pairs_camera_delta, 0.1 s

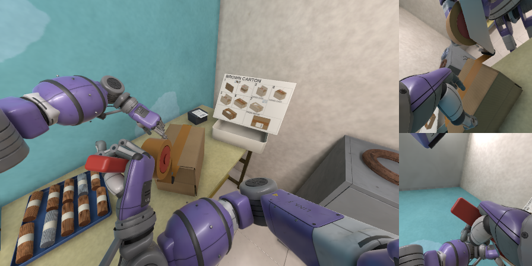R -182 22 247, -79 -59 19, 61 -79 10, 0, tips 17 48 119, 25 23 93, 6 36 75, -9 28 71. L -175 8 550, 15 57 81, -91 -25 35, 46, tips 15 -5 124, 15 -88 125, 6 -44 74, -10 -41 65. Base. Camera 578, 0 -80 -60

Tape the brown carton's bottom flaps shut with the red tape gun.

R: position x=-8 y=+53 z=-19 rotation rx=+12.8 ry=+1.3 rz=-1.6 thumb thumb_x=+19 thumb_y=+19 thumb_z=-10 index index_x=+2 index_y=-6 index_z=-10 middle middle_x=+0 middle_y=-2 middle_z=-6 ring ring_x=-1 ring_y=+1 ring_z=-3 | L: position x=+49 y=+7 z=-6 rotation rx=+0.0 ry=-0.3 rz=-0.4 grip=-1 thumb thumb_x=-1 thumb_y=-1 thumb_z=+0 index index_x=-1 index_y=+0 index_z=+0 middle middle_x=+0 middle_y=+0 middle_z=+0 ring ring_x=+0 ring_y=+0 ring_z=+0 | base forward=+0 left=+0 turn_left=+0.0
